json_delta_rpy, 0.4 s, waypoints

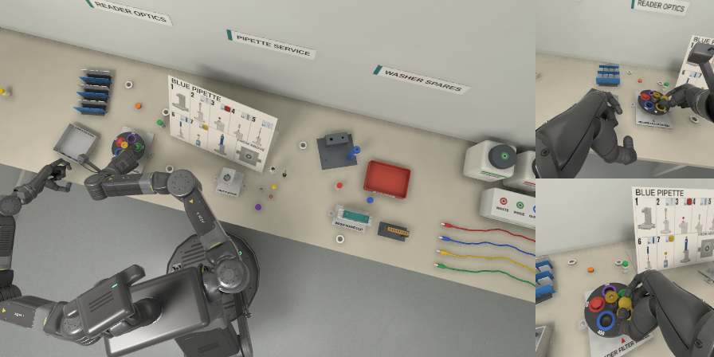R 593 74 91, 54 16 -83, 30 -95 1, 11, tips 17 29 107, 18 64 108, 6 45 63, -10 43 56, -22 42 51. L 542 264 142, -13 -66 -74, -98 18 0, 28, tips 16 -17 106, 16 -77 108, 6 -44 74, -10 -40 66, -21 -40 59. Base. Camera 100 -350 1357, 17 -6 -98, -31 -95 0

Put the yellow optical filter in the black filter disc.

{"right": {"position": {"x": -0.4, "y": -0.1, "z": -20.8}, "rotation": {"roll": 0.1, "pitch": -0.2, "yaw": 0.6}, "grip": 0.00, "thumb": {"thumb_x": 0.1, "thumb_y": 5.0, "thumb_z": -1.9}, "index": {"index_x": 0.4, "index_y": -7.2, "index_z": -3.1}, "middle": {"middle_x": 0.0, "middle_y": 0.1, "middle_z": 0.0}, "ring": {"ring_x": -0.3, "ring_y": -0.5, "ring_z": 0.6}, "little": {"little_x": 0.7, "little_y": -0.9, "little_z": 0.6}}, "left": {"position": {"x": 0.4, "y": -0.7, "z": 0.0}, "rotation": {"roll": 0.1, "pitch": 0.0, "yaw": 0.0}, "grip": 0.30, "thumb": {"thumb_x": -0.1, "thumb_y": 0.2, "thumb_z": -0.1}, "index": {"index_x": 0.1, "index_y": 0.6, "index_z": 0.0}, "middle": {"middle_x": 0.0, "middle_y": 0.0, "middle_z": 0.1}, "ring": {"ring_x": 0.0, "ring_y": 0.0, "ring_z": 0.1}, "little": {"little_x": 0.3, "little_y": 0.0, "little_z": 0.1}}, "base": {"forward": -0.2, "left": -0.4, "turn_left": 0.0}}
